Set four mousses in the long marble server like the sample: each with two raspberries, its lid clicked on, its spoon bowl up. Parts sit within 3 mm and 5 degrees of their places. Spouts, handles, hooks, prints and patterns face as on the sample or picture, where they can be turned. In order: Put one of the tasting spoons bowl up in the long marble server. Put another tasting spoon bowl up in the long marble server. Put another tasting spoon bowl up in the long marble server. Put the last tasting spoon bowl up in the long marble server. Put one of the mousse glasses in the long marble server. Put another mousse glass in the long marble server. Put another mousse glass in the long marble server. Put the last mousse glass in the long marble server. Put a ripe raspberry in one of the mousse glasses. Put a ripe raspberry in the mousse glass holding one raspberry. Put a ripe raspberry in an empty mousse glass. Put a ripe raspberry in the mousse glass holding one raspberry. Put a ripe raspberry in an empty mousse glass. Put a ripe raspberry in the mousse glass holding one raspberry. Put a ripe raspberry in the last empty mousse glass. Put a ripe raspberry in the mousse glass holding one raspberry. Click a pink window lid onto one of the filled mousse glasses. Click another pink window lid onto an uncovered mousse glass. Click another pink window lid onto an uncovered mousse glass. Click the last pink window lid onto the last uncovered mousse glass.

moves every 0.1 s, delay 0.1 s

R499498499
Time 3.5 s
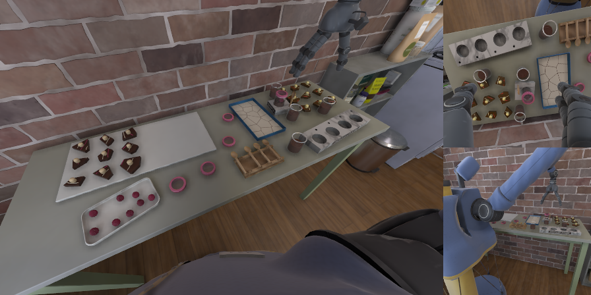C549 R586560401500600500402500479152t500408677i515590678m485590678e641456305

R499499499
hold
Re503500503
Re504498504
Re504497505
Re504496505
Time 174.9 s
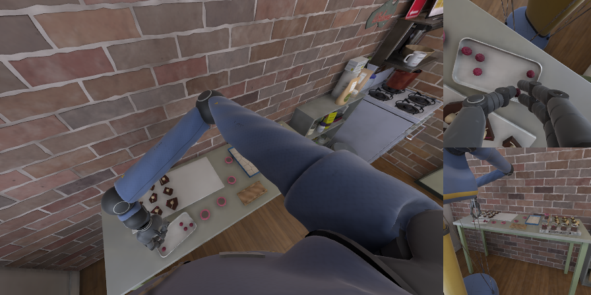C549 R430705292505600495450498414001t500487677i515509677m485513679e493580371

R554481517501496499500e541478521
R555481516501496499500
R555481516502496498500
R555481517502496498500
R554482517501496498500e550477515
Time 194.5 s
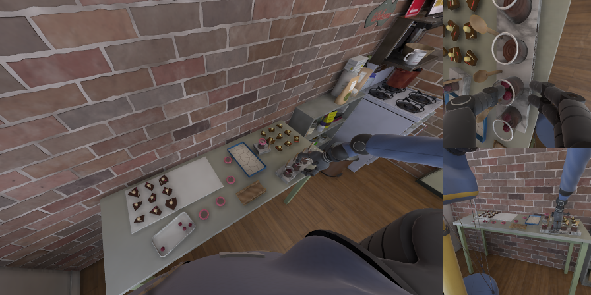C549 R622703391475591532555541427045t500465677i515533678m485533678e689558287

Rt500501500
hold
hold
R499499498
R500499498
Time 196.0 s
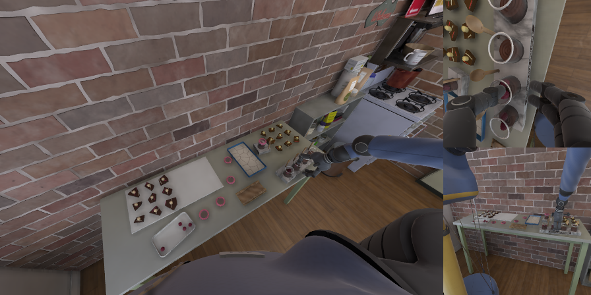C549 R624703389475591532555541427045t500465677i515533678m485533678e689558285

hold
hold
R500499498
R501499497
hold
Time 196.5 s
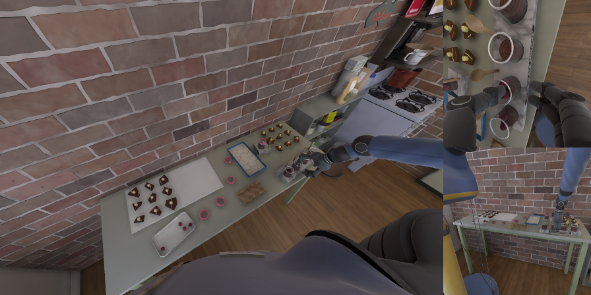C549 R624703389475591532555541427045t500465677i515533678m485533678e689558285

hold
hold
R499490499
R498482499
R496479500496500497500
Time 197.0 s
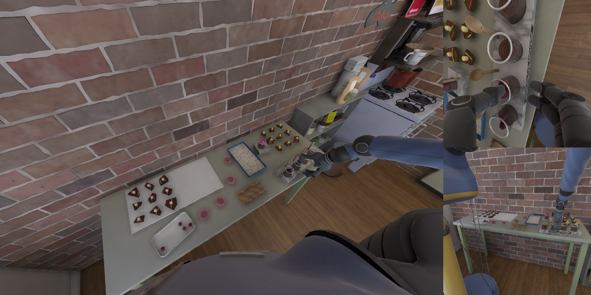C549 R624702388475591532555541427045t500466677i515533678m485533678e690558284

R493480501492500494500
R491484502489500492500
R490487504488500491500
R490489504487500490500e485497547
R490489503486500490500
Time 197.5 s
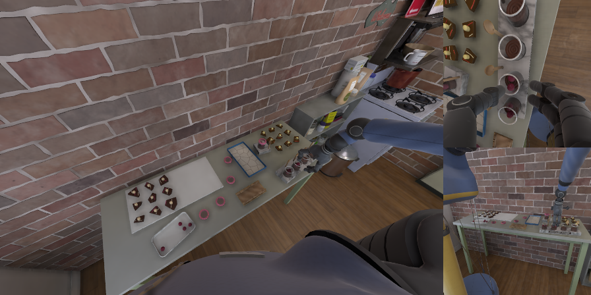C549 R622693389484596521558527423044t500466677i515533678m485533678e687557293

R491489502488500491500
R493492501490500492500
R495494499494500495500
hold
hold
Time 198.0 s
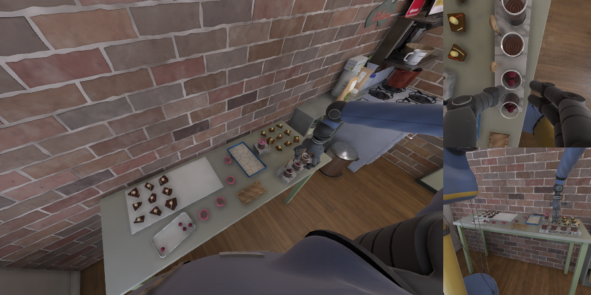C549 R618689390499600501560502420044t500466677i515533678m485533678e679556312

hold
hold
R499499500
hold
hold
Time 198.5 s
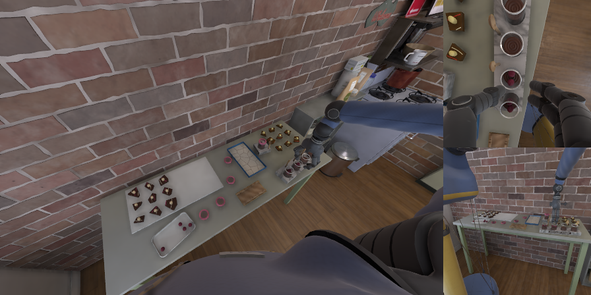C549 R618690390499600501560501420044t500466677i515533678m485533678e679556313

hold
hold
R491499487500503500500t500505500i500496500m500496500
R481500475499507499500t500512500i500488500m500489500
R471501465499510499500t500512500m500489500
R462502460500513500500t500506500i500489500m500489500
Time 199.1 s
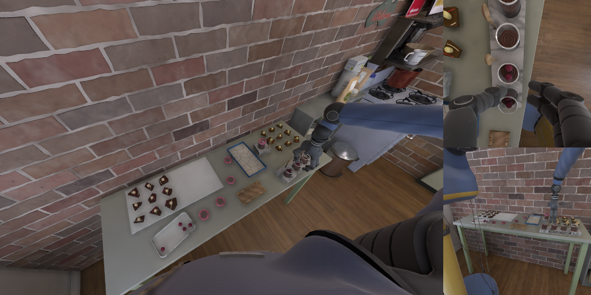C549 R616690386499600500557500418040t500469677i515531678m485531678e679556312

R455502461500514500500t500505500i500495500m500495500e495503509
R450503465499514500500t500501500i500499500m500499500e490502520
R447503471498514500500t500508498i500496499m500496499e483504530
R445503473498514500500t500502500i500498500m500498500e480506534
R444502473499514500500t500506498i500495499m500495499e476508536
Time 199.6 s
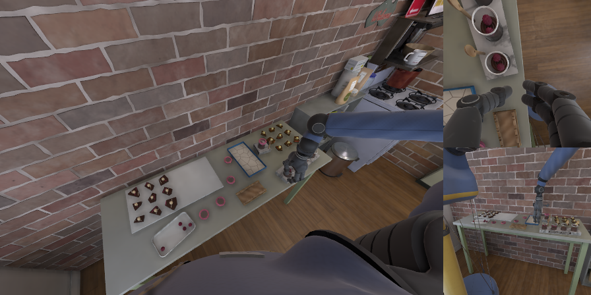C549 R593691367500600499535499406018t500479677i515520678m485520678e674558321

R444502472499514500500t500498501i500500501m500500501e473509538
R445502473499514500500e469512539
R445502473499514500500e463513541
R445502473499514500500e459512542
R444503473499514500500
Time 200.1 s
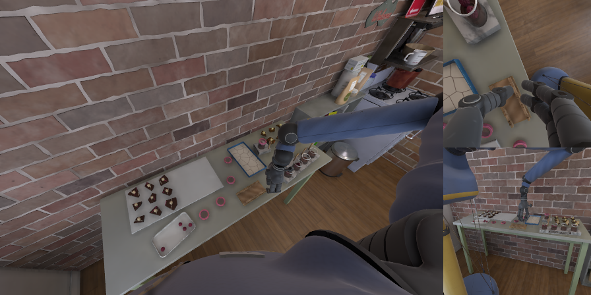C549 R560694350501600497506497400014t500481677i515518678m485518678e656563344

R445502474499514500500
R445502474499514499500e445517540
R444502473499514499500e440516539
R444502473499514499500e438516535
R445503472500514499500e436519530
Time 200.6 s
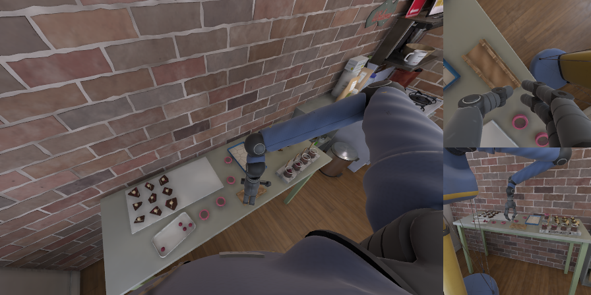C549 R530696336501600496479496402014t500481677i515518679m485518678e624572369

R445503472500514500500e434520524
R445503473499514500500e432518519
R445503473499514499500e431518516
R444502474500514499500e431517512
R445502474500514500500e434516506
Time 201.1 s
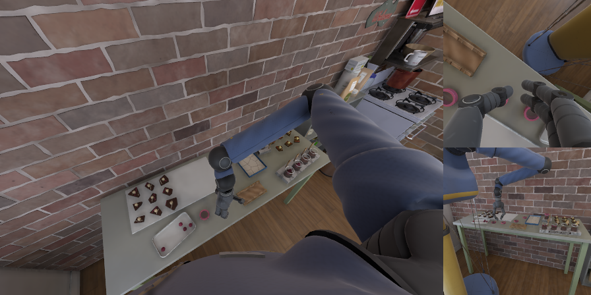C549 R500698320502600494454495411014t500481677i515518679m485518678e584583383

R445503473499514500500e435516501
R445503475499514499500e438514499
R443504480500514499500
R442506486500514499500e444511493
R446507493500513500500e447488497
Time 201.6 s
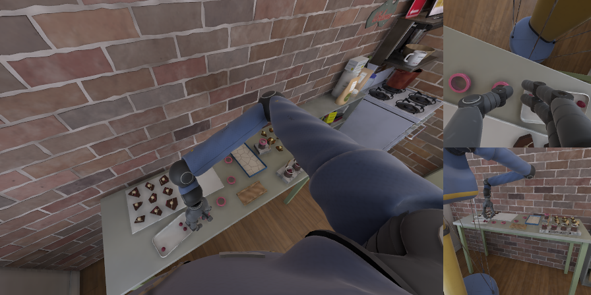C549 R470700307502600493431496427014t500481677i515518679m485518678e545591383

R452507498500511500500e448468500
R465509500500508500500e464479498
R479510500500505500500e485499497
R492506501500502501500e500504499
hold
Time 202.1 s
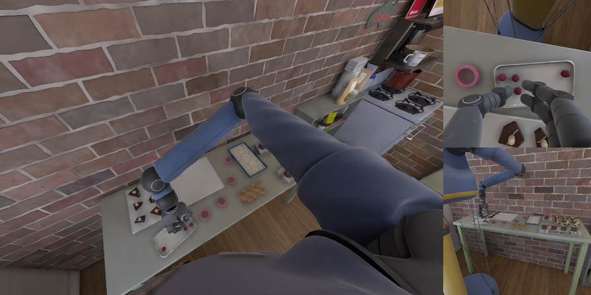C549 R449705305503600492420497441014t500481677i515518679m485518678e521585381

hold
hold
hold
R498500498
hold
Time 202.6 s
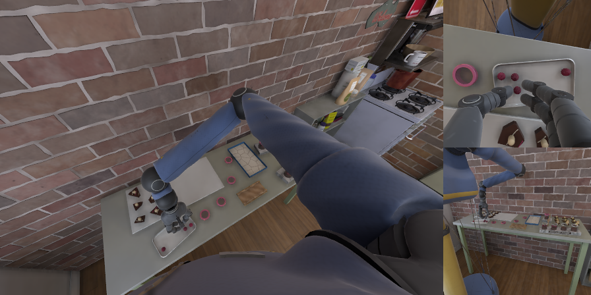C549 R448706306502600492419496441014t500481677i515518679m485518678e521585381

hold
hold
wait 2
R500500499
hold
hold
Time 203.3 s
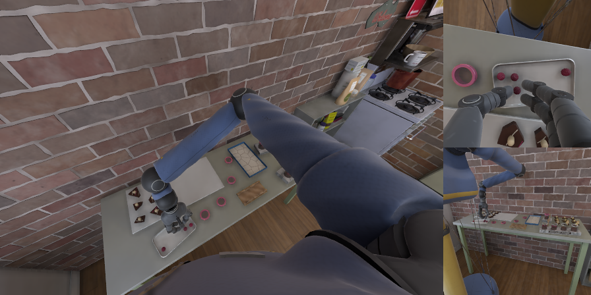C549 R448707306502600492419496441014t500481677i515518679m485518678e521585381

hold
R498506500
R497512501
R498511500
R499508499
R499504499
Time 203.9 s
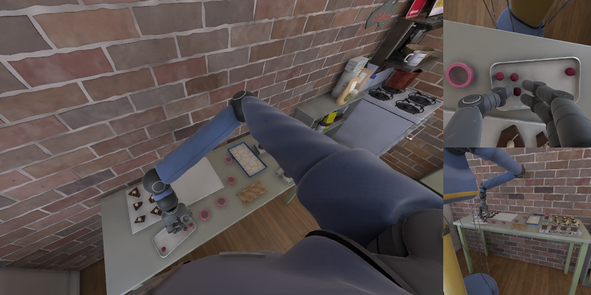C549 R447710306502600492419497441014t500481677i515518679m485518678e521588380

hold
hold
Rt500505500i500495500m500495500
Ri500494500m500494500
Rt500506500i500494500m500494500
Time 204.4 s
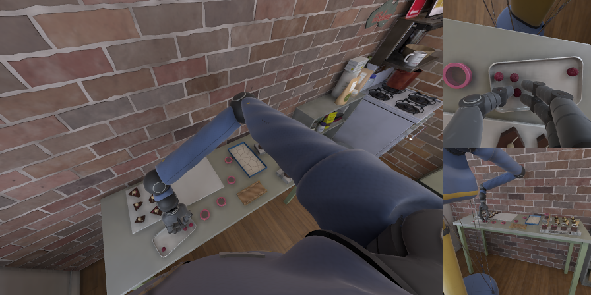C549 R447712306502600492419496441012t500482677i515517679m485517678e521589380

Rt500506500i500493500m500494500
Rt500501499i500498499m500498499
Rt500502498m500497498
Ri500500499
Rt500503499i500499500m500496499
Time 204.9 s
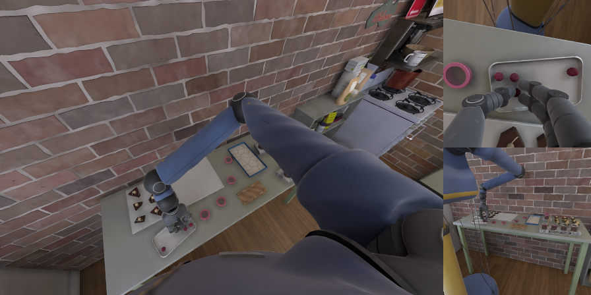C549 R447712306502600492419496441003t500486676i515510678m485513679e521589380

hold
hold
hold
R504489500
R511479502
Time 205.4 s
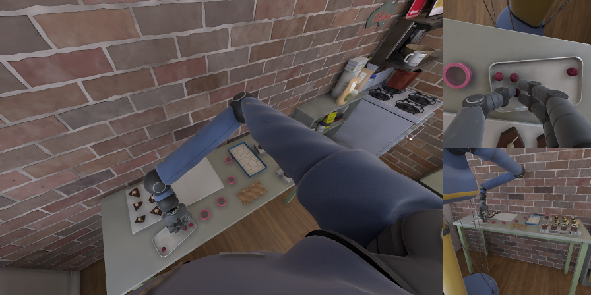C549 R447711306502600492419496441002t500486677i515509678m485513679e521589380

R527476507500498500500
R543479512499497501500e549479514
R552480515499497501500e563478515
R555480515498497501500e568480510
R556479516498497501500e575478507
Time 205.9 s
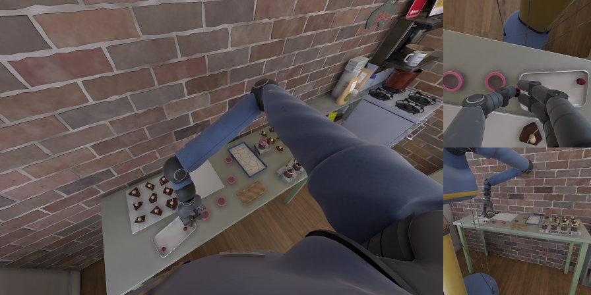C549 R468699313500600491422494438002t500487677i515509678m485513679e540579386

R554480516499497501500e575479502
R553481516499497501500e576478497
R552483516498497501500e577479491
R551487519499497501500e579482486
R550492520499497501500e577486480
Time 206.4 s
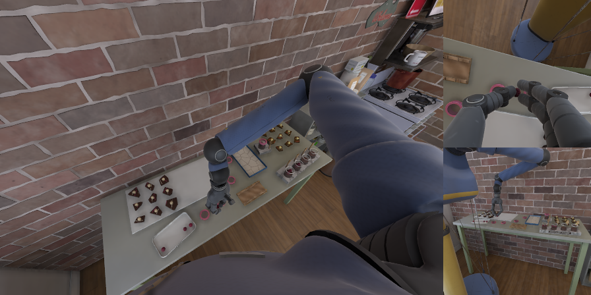C549 R498689323497599489426490434002t500487677i515509678m485513679e581567386

R550495523499497501500e576488474
R550498524499497501500e574488470
R550499525499497501500e571489466
R549499526499497501500e567490463
R551499526499497501500e565491459
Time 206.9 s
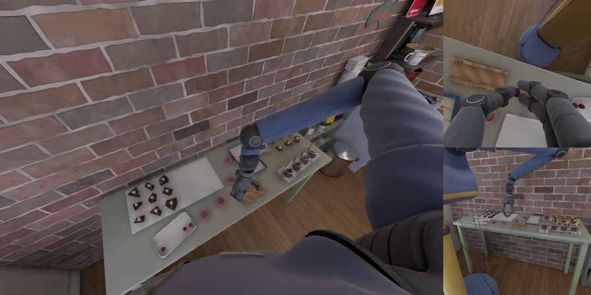C549 R522688335495599487430487430002t500487677i515509678m485513679e621560372

R553498526499497501500e560489457
R553499527500497501500e555491456
R553499527500497501500e548492457
R554499527499497501500e542493458
R553498528499497501500e537496459
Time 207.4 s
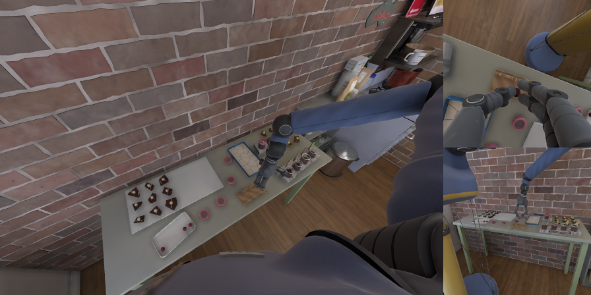C549 R552688351492598484435483426002t500487677i515509678m485513679e652554349

R554499528500497501500e531497462
R554499527500497501500e527498466
R554498528500497501500e521496470
R552500527500497501500e516498476
R551498531500497501500e513498483
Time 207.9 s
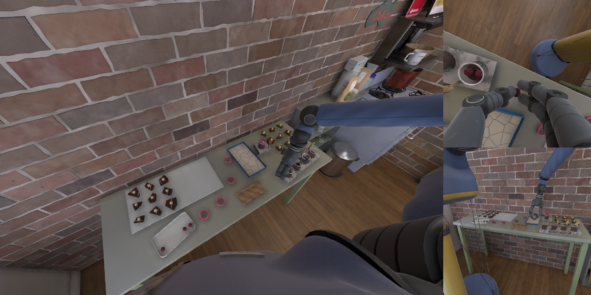C549 R581688367489598482440479423002t500487677i515509678m485513679e669552329

R550498533500497501500e507498489
R549498535500497501500
R548498537500497501500
R547498537500497501500
R546498536500497501500e493498512
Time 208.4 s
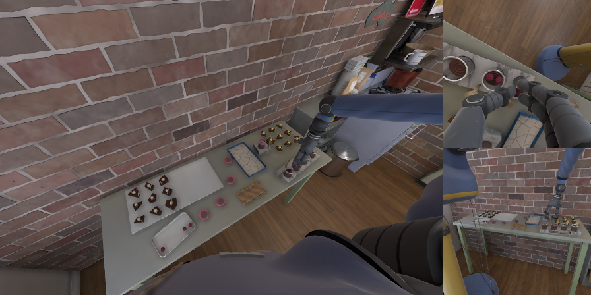C549 R612688389486597480446476419002t500487677i515509678m485513679e673551323

R543498534500497501500e490498516
R538497530500497500500e488499518
R529500522500498500500e489501517
R519503515
R510504508
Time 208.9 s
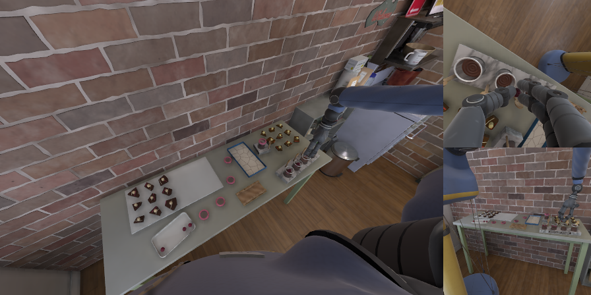C549 R633688405484596478451473417002t500487677i515509678m485513679e668550329

R503502502
hold
hold
hold
hold
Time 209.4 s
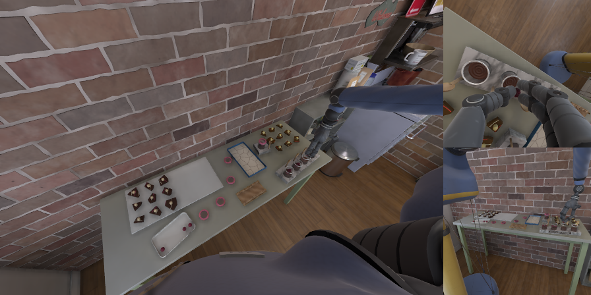C549 R635690407485596478450474417002t500487677i515509678m485513679e667551331

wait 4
R499497498
hold
hold
hold
R500502498
R501507497
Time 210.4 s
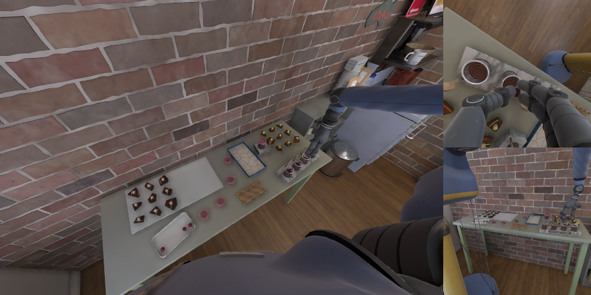C549 R635690407485596479450474417002t500487677i515509678m485513679e667551331

R501508498
R500507498
R499504498
hold
hold
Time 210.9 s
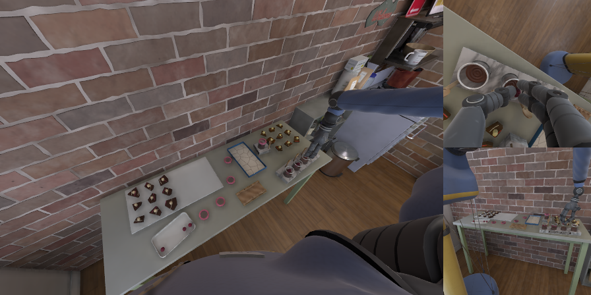C549 R635694406485596478450474417002t500487677i515509678m485513679e667552332

hold
Rt500501500m500498499
Rt500499500m500499500
Rt500499500i500502500m500502500
Rt500497500i500503500m500503500
Rt500496500i500505500m500504500
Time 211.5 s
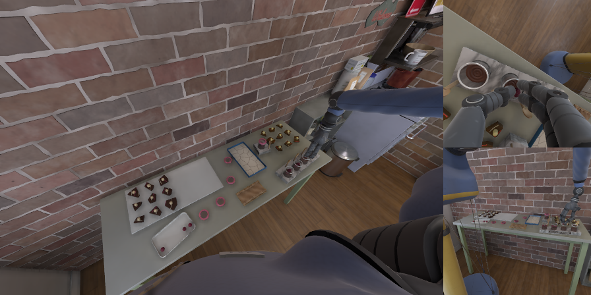C549 R635694406485596479450474417003t500485677i515509678m485513679e667552332

Rt500496500i500507500m500505500
Rm500503499
Ri500504500
hold
hold
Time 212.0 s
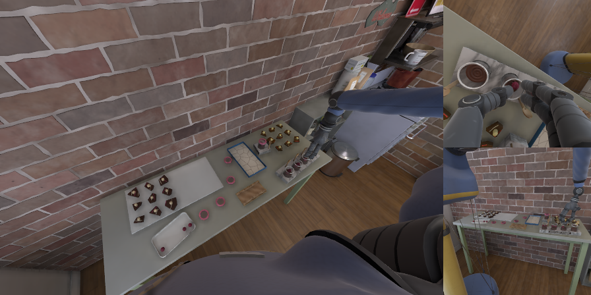C549 R635694406485596479450474417014t500481677i515517678m485518678e667552332

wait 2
R500491498502495500500
R500486497504488501500
R502491495506479501500
R503498494508472501500
R504501495510468501500e510509485
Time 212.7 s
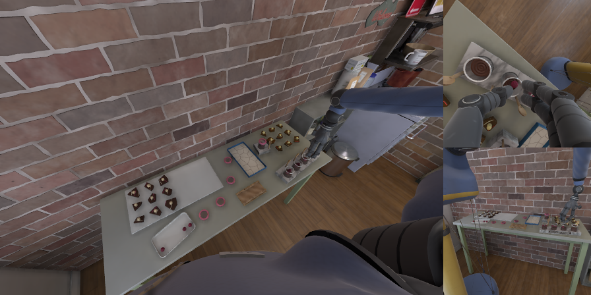C549 R636691406486597481462477411014t500481677i515517678m485518678e669551329

R504501495510466500500
R505501494509466499500
R503500495508466499500
R503501495507469498500
R503501495506472498500e506506488
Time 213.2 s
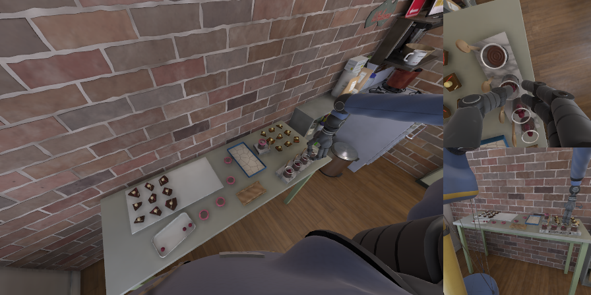C549 R639693404495600492523493403014t500481677i515517678m485518678e674553320

R502500496504479498500e504506491
R501499497503485498500
R500498499502493499500
hold
R499498498500500500500
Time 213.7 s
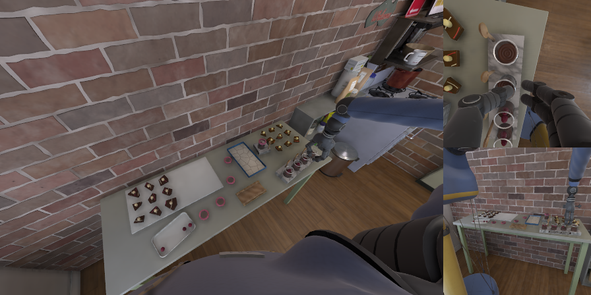C549 R640693403500600500560500420014t500481677i515517678m485518678e677554315

hold
R499498499
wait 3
R499504500
R499510500500501500500
R499511500
